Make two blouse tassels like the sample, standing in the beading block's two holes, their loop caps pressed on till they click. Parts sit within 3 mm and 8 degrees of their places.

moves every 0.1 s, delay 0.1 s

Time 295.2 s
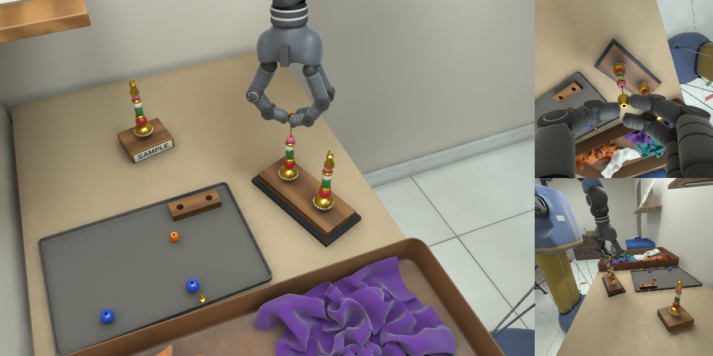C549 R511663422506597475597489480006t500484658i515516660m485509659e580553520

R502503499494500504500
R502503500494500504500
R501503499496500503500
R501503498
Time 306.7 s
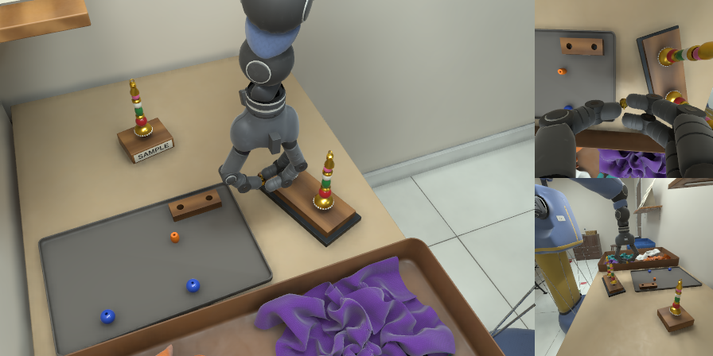C549 R500676400499600499594501534003t500485659i515512661m485508659e550552489

R522476537500514499500
R521477535501514499500
R517482527501511499500
R512487518501507499500
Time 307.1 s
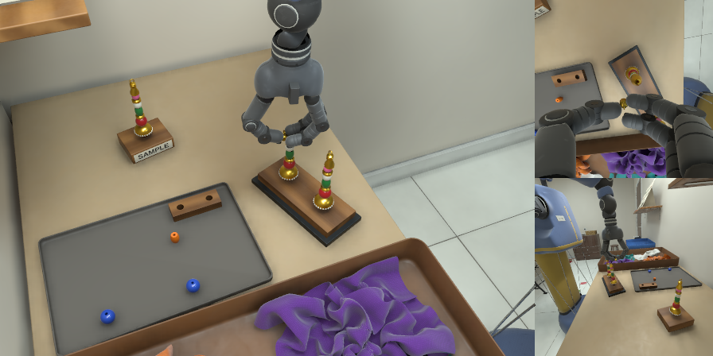C549 R509666417499600499599501512003t500485659i515512661m485508659e565549506

R506493509501504499500
hold
hold
hold
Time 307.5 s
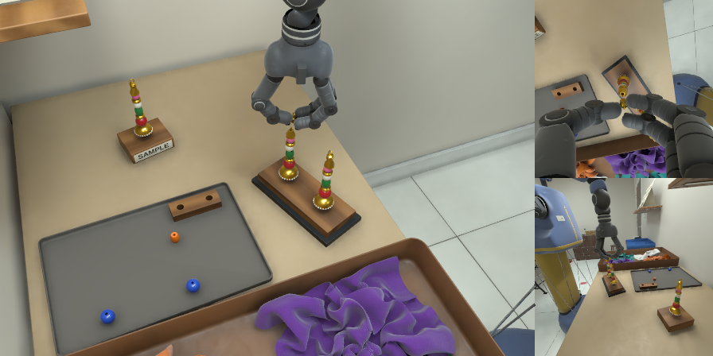C549 R512663422499600500600501505003t500485659i515512661m485508659e569549510

R501501500
R500504501501500500500
R500505501
R500504500
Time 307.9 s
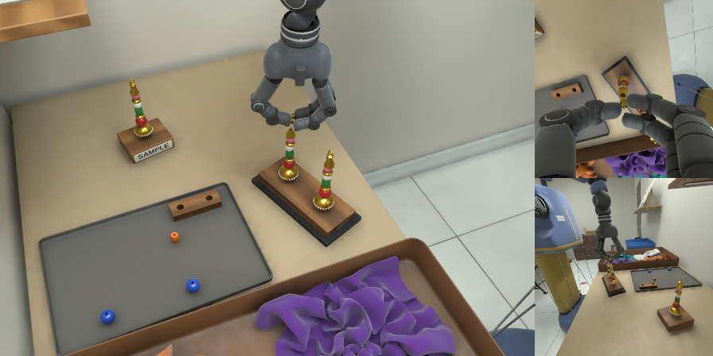C549 R512664423500600500600500505003t500485659i515512661m485508659e568549510

R501503499
R501502499
R501502499
R501503499
